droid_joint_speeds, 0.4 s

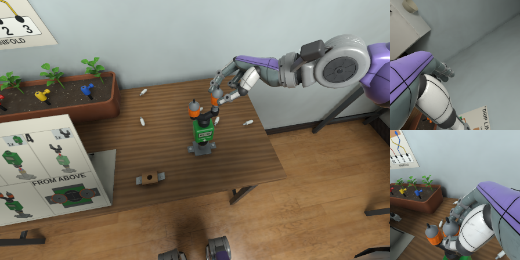R joints 94 82 -82 131 88 -23 51, 418 -133 267, -11 74 -66, 99 15 0, 21, tips 17 27 124, 24 62 125, 6 63 125, -10 43 56. L joints 56 130 18 136 -107 99 3, 352 397 668, 95 30 -11, 32 -93 20, 96, tips 15 12 123, 21 -106 124, 4 -106 125, -13 -107 122. Torso joints 434. Base. Head -13 58. Camera 153 -15 562, 52 -12 -85, -22 -97 0

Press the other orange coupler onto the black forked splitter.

[-0.06, 0.00, -0.03, 0.02, -0.20, 0.10, 0.06, 0.93, 0.000, 0.000, 0.000, 0.000, 0.000, 0.000, 0.000, 0.000, 0.000, 0.000, 0.000, 0.000, 0.00, 0.00, 0.00, 0.00, 0.00, 0.00, 0.00, 0.00, 0.000, 0.000, 0.000, 0.000, 0.000, 0.000, 0.000, 0.000, 0.000, 0.000, 0.000, 0.000, 0.000, 0.000, 0.000, 0.000, 0.00, 0.00]
